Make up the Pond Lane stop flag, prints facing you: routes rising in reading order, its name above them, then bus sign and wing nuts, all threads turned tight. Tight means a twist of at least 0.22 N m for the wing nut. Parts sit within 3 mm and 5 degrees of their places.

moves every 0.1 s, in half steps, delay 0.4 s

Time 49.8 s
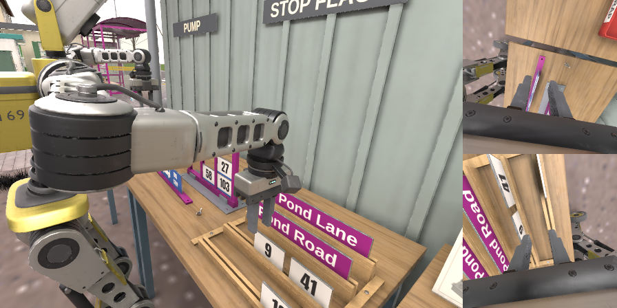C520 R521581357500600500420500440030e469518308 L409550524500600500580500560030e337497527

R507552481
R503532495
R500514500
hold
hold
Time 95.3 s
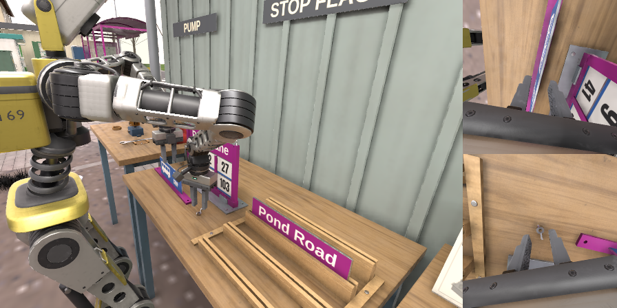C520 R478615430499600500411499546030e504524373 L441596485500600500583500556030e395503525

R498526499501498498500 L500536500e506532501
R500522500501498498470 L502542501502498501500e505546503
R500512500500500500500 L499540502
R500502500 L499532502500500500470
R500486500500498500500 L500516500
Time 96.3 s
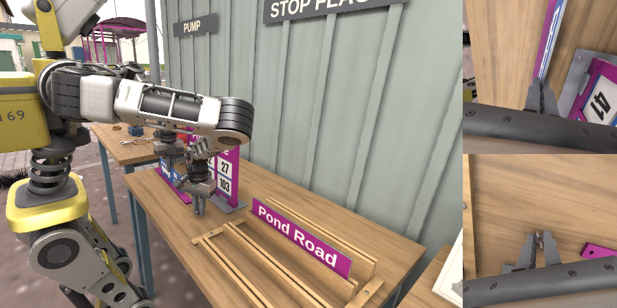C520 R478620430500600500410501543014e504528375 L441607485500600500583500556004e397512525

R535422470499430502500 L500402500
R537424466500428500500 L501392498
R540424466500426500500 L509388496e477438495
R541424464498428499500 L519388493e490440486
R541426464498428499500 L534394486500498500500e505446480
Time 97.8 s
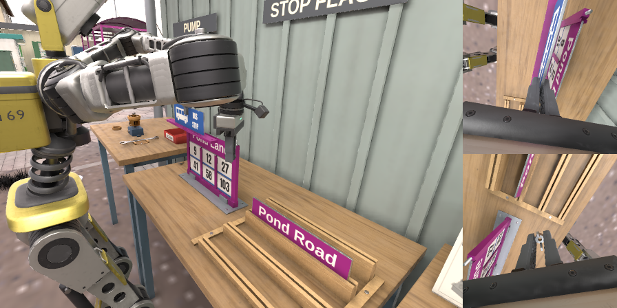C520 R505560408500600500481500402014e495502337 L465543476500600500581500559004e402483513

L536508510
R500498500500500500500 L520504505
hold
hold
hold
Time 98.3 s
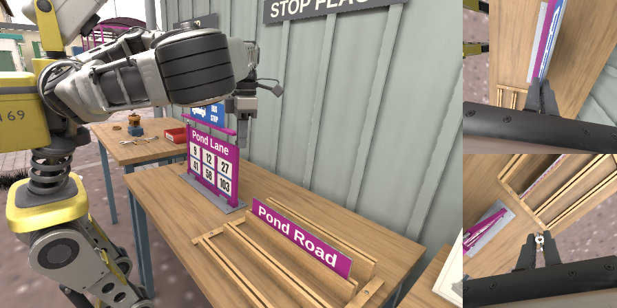C520 R510550403500600500516500401014e492501333 L481538476500600499580501560004e413483503

L499506502
L501514503503500499500
L501516503
L500512500
L498512499
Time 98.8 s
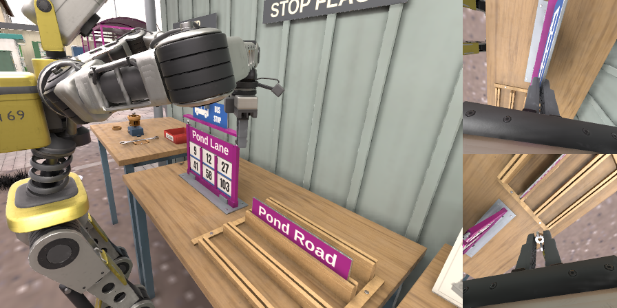C520 R510550403500600500516500401014e492501333 L483539476500600500580500560004e415484501

L500510500
L500512500
L500514500
L500516500
L500514500
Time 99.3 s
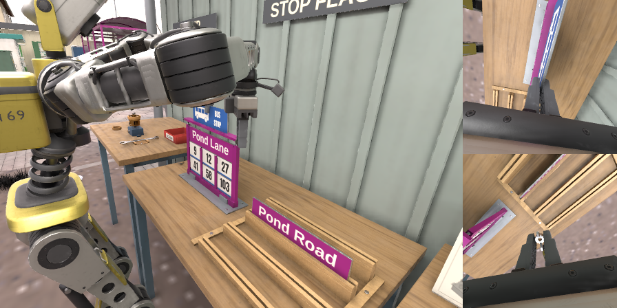C520 R510550403500600500516500401014e492501333 L483543476500600501580499560004e415486502

L500508500
hold
hold
R501500514500486500500 L499502502500500500526
R499500532500470500500 L499498502
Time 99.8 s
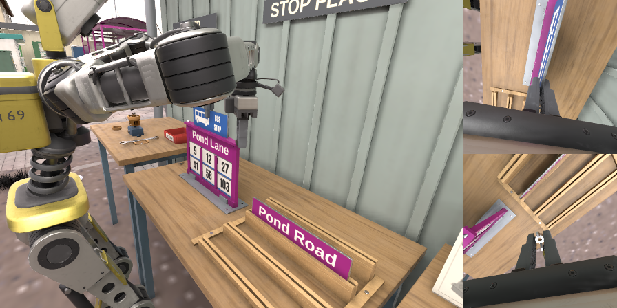C520 R510550403500600500516500401014e492501333 L483547476500600501580499560004e416488503

R496498552500452500500 L499484502
R496498563500438500500 L498466503500498500500e494480494
R496498571500432500500 L486450519500492500500e481472505
R497496573500430500500 L469446542500486500500e462472524
R497496573500430500500 L453464569500480500500e445480544
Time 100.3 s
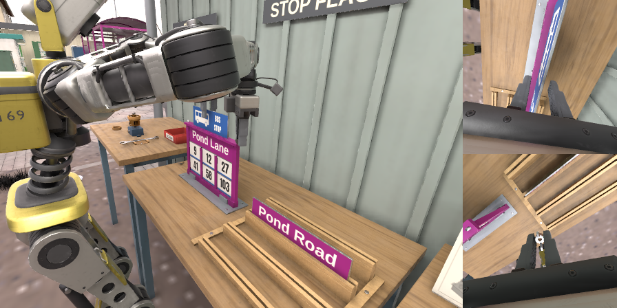C520 R510550406500600500526500403014e494500336 L483547476500600501580499560030e416488503

R496498571500432500500 L442486586500474500500e434488553
R497504566503444499500 L436498592499470502500e428496556
R497510559503458499500 L435500594499470502500e426500551
R498518548500474500500 L435502594500472500500e425504545
R500522538500488500500 L436506592500470500500e428508540
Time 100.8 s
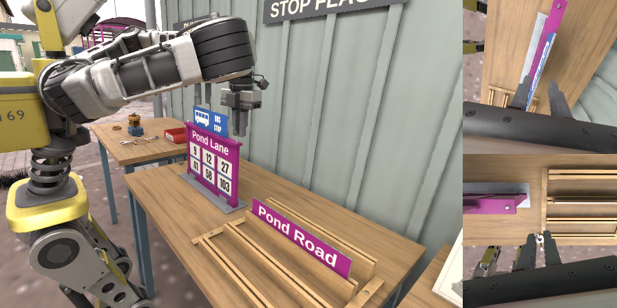C520 R509549426500600499581500441014e499495353 L475536487500600501572499569030e408482508

R498522529500496500500 L441524588500468500500e436516536
R500518523 L447548578500466500500e445524532
R501512514 L459578559500468500500e460532527
L470596545502468501500
L477606533501470503500
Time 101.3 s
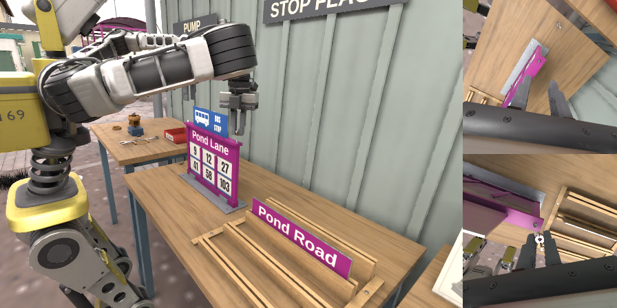C520 R509553440500600500594500466014e502495367 L458537513500600500550500587030e388483521

L480606528500472500500
L482608529500472500500e493544515
L479608530500470500500e495540511
L479606530500470500500e499540509
L480606528501472498500e502544508
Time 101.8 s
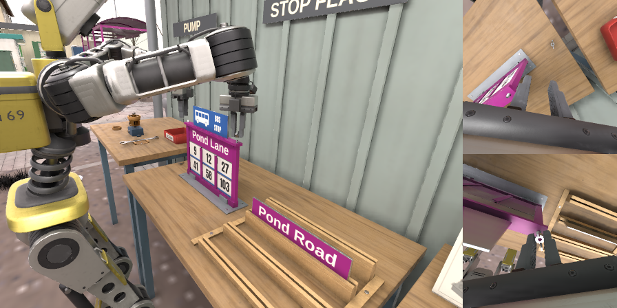C520 R509555442500600500594500466014e502496370 L449560526500600500523500597030e378492528

L482608529501472498500
L483608527500474500500e503566507
L485602521500478500500
L489592514500484500500
L496572507501492498500
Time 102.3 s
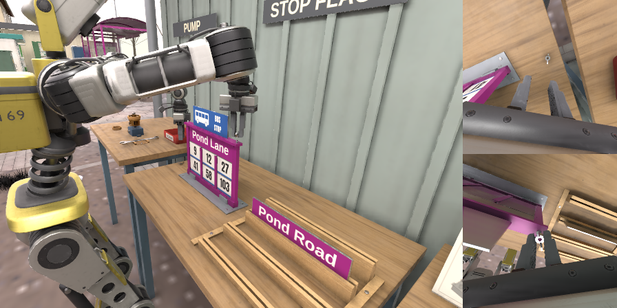C520 R509555442500600500594500466014e502496370 L444589534500600500496500600030e378504531

L501548503
L500522500
L500506500500500500500
hold
hold
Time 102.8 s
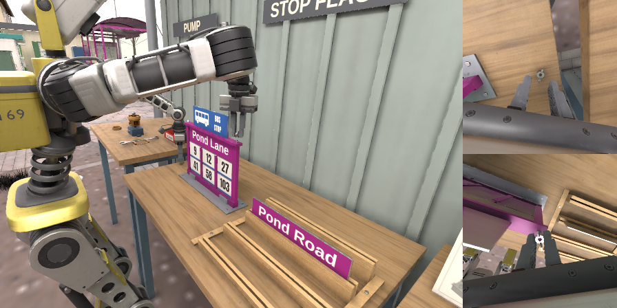C520 R509555442500600500594500466014e502496370 L441613538500600500481500598030e380519532

L500508500
L500518500
L500526500
L502526501
L500524500
L499520502499500502470
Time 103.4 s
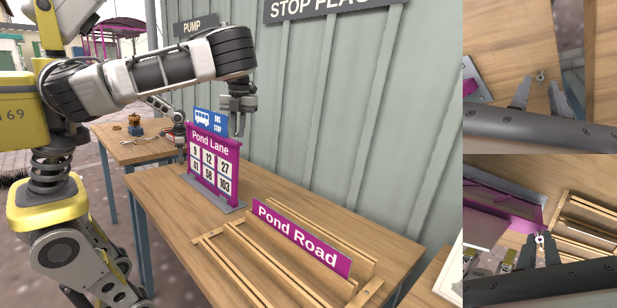C520 R509555442500600500594500466014e502496370 L441616538500600500481500598030e381521531

L500512500
hold
hold
R500500500 L500500500
L500488500498498499500
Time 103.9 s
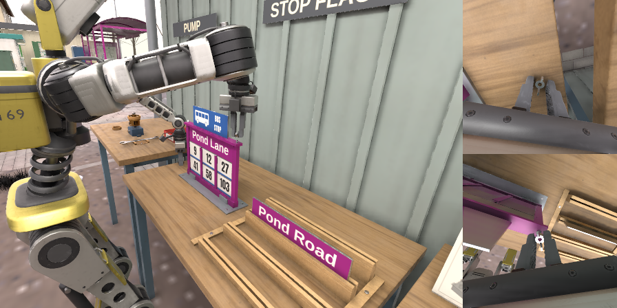C520 R509555442500600500594500466014e502496370 L441622539499600500481500598014e383525530

L500472500500492500500e492478505
L500448500500472500500e489462507
L500432500500452500500e486456508
L500422500500438500500
L499420497500432500500
L499420497500428500500
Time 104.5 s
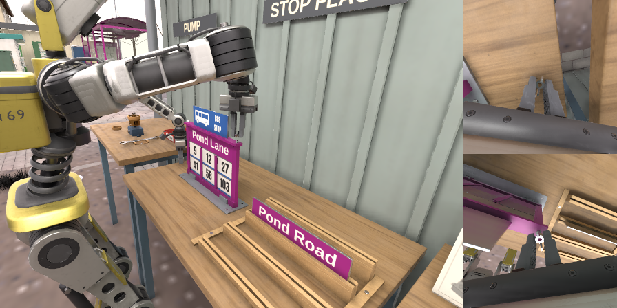C520 R509555442500600500594500466014e502496370 L441618538500600500476500597014e382523531

L503422495499428502500
L506422490499428502500e492456498
L508424486500428500500e496452495
L510426480500430500500
L514428473500430500500
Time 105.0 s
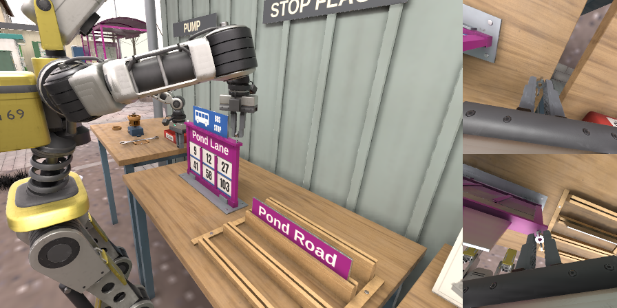C520 R509555442500600500594500466014e502496370 L441597538500600500425500567014e377512532

L519430469500428500500
L521432466499428502500
L521434461499428502500e517456484
L522434460500428500500
L522432460500428500500
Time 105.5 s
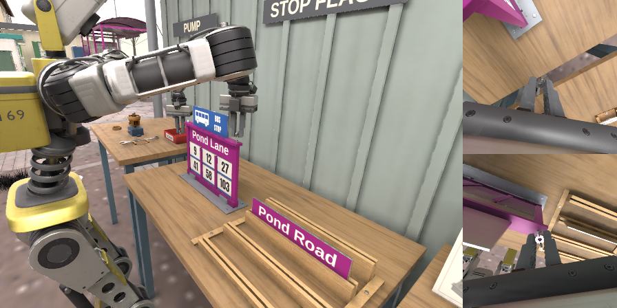C520 R509555442500600500594500466014e502496370 L444577533500600500400500507014e375501531

L522434460500430500500
L525444459500434500500
L523458458500444500500
L521484461500462500500
L519506465500480500500e526488485
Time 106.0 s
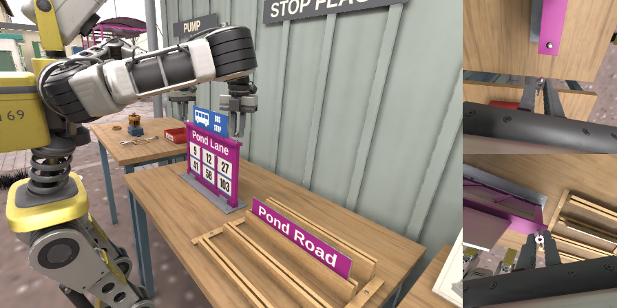C520 R509555442500600500594500466014e502496370 L450559523500600500417500444014e379490528

L518518471
L514518478500498500500
L507512488
hold
L500500500
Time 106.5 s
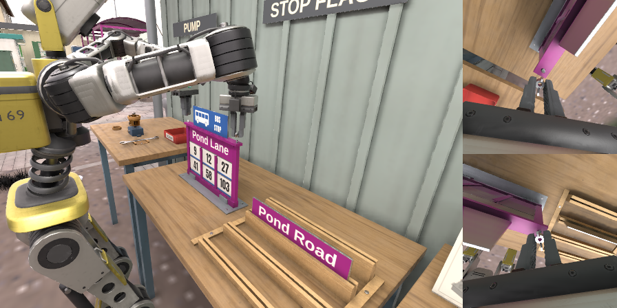C520 R509555442500600500594500466014e502496370 L455553512500600500443500418014e385484523

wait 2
R500506500 L501506503
R497512501 L500510504
R497514501 L501512503
R499512502 L500510500
R500510500 L500508500
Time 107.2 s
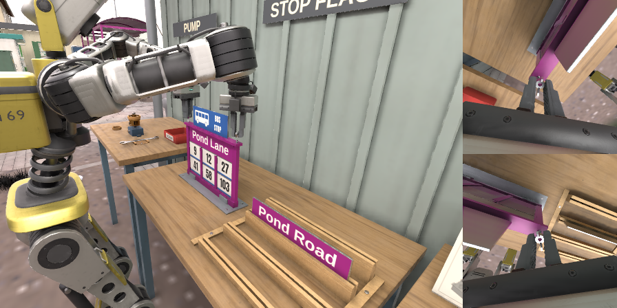C520 R509555442500600500594500466014e502496370 L457555510500600500443500418014e388484522

R500510500 L500508500
R498508499 L500508500
R500508500500506500500 L500508500501508498500
R500504500500546500500 L500506500501546498500
R500504500500588500500e497488501 L500506500500586500500e498514508
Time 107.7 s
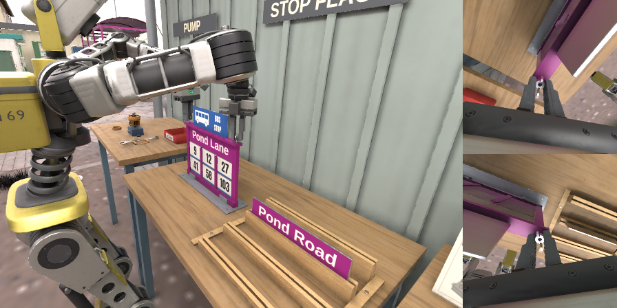C520 R509558442500600500594500466014e503497371 L457558511500600500443500418014e388485522

R500504500500608500500 L500506500499606502500
R500504500500612500500 L500506500500612500500
R500504500499614502500e496488502 L500506500500614500500e499516506
R500504500499614502500 L500506500500614500500
R500504500500614500500 L500506500502612501500
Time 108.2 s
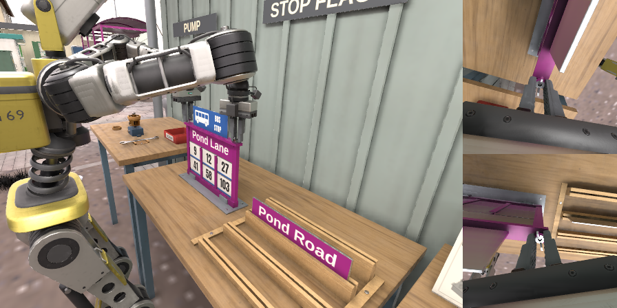C520 R508559442500600500584500446014e502496371 L457559511501600500426501432014e388487523

R500504500500614500500 L500506500502612501500e501516506
R500504500500614500500 L500506500500612500500
R500504500500614500500e495484504 L500504500499614502500
R499504502500614500500 L500504500501614503500
R499504502500612500500 L500504500502612501500e501510503
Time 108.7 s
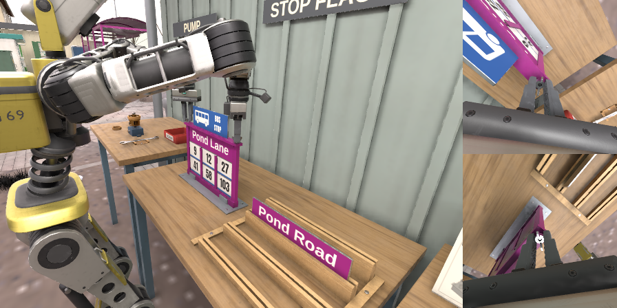C520 R509559442500600500488500401014e502494371 L457559511501600500407501536014e387492525

R499504502500612500500 L500504500500612500500
R499504502500614500500e493484503 L500504500500614500500
R499504502500614500500 L500504500500614500500
R499504502500614500500 L500504500500612500500e499506502
R499504502500614500500 L500504500502612501500
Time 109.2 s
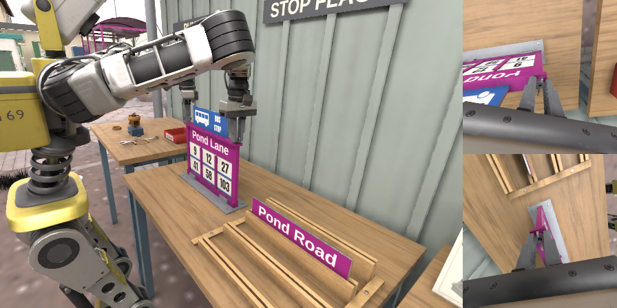C520 R508559442500600500408500460014e500490372 L457559510500600500483500598014e387495527

R500504500500614500500e498496499 L500504500502614501500
R500504500500612500500 L500504500500614500500
R500504500500612500500 L500504500500612500500
R500504500500614500500e501502498 L500504500500612500500e499508502
R500504500500614500500 L500504500500612500500
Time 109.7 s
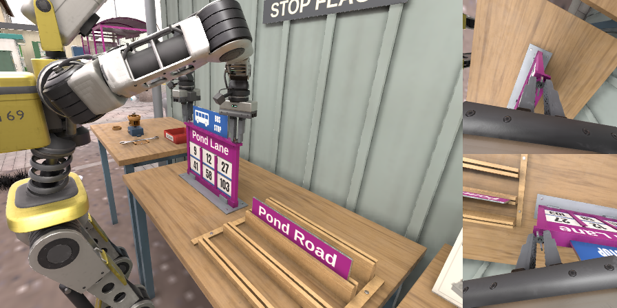C520 R508559442500600500419500558014e499486373 L457559510501600500575500566014e387498527

R500504500500614500500e503504499 L500504500500614500500
R500502500500614500500 L500504500500614500500
R500502500500614500500 L500504500500612500500e499506502
R500502500500612500500 L500504500501612498500
R500502500500612500500 L500504500501614498500
